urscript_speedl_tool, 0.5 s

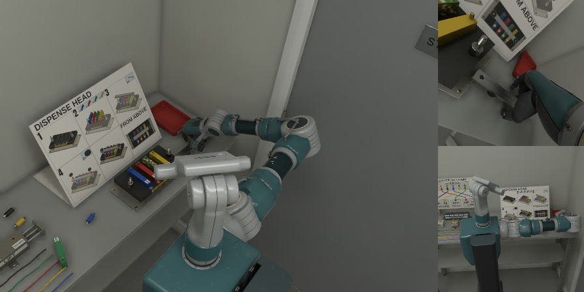R 63 1308 1230, 11 98 15, -78 -1 62, 34, tips 15 13 124, 15 80 126, 7 43 74, -10 40 66, -21 39 59. Base. Camera 1331, 9 73 68, 99 -12 0

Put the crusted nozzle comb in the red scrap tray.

speedl(in_tool([-0.016, -0.001, -0.086, 0.00, 0.00, 0.00]), a=5)
rq_move(167)
set_thumb([0.000, 0.000, 0.000])
set_index([0.000, 0.000, 0.000])
set_middle([0.000, 0.000, 0.000])
set_ring([0.000, 0.000, 0.000])
set_little([0.000, 0.000, 0.000])
set_base([0.000, 0.000, 0.000])
